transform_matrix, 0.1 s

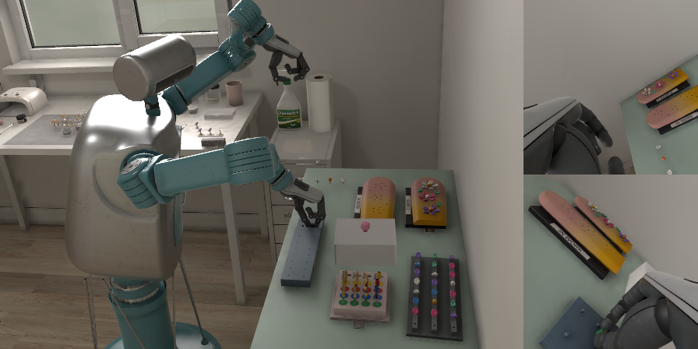R 519 -159 28, 6 -2 -100, 96 -29 6, 0, tips 15 37 124, 16 57 126, 7 44 72. L 515 83 336, 0 0 -100, -100 0 0, 7, tips 18 -31 106, 18 -63 108, 7 -43 74. Base. Camera 338 -1524 879, 4 89 -45, 99 -9 -9
right matrix: 0.290 0.955 0.055 0.519 0.957 -0.290 -0.019 -0.159 -0.002 0.058 -0.998 0.028; gripper: 0.000; thumb: 0.015 0.037 0.124; index: 0.016 0.057 0.126; middle: 0.007 0.044 0.072
left matrix: -0.004 -1.000 0.002 0.515 -1.000 0.004 -0.002 0.083 0.002 -0.002 -1.000 0.336; gripper: 0.007; thumb: 0.018 -0.031 0.106; index: 0.018 -0.063 0.108; middle: 0.007 -0.043 0.074
base: 0.000 0.000 0.000

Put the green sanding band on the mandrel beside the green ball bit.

right matrix: 0.290 0.955 0.056 0.519 0.957 -0.290 -0.019 -0.159 -0.002 0.059 -0.998 0.042; thumb: 0.015 0.038 0.124; index: 0.016 0.055 0.125
left thumb: 0.017 -0.030 0.106; middle: 0.007 -0.043 0.073
